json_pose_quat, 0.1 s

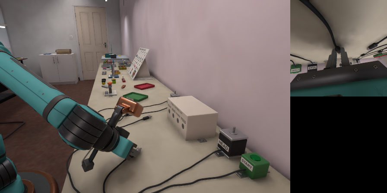R 646 -360 21, 59 37 -72, -54 84 0, 14. Camera 544 -815 369, 29 90 -32, 95 -31 -1
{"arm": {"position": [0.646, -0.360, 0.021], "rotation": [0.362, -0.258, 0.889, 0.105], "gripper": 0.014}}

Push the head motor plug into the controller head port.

{"arm": {"position": [0.647, -0.359, 0.047], "rotation": [0.365, -0.228, 0.898, 0.094], "gripper": 0.000}}
